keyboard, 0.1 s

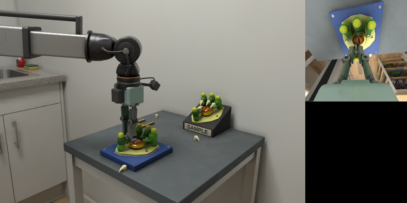R -64 289 738, 0 100 1, 67 1 -74, 12. Base. Camera 366, 0 27 96, 100 -1 0

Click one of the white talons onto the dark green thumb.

> f1 x11
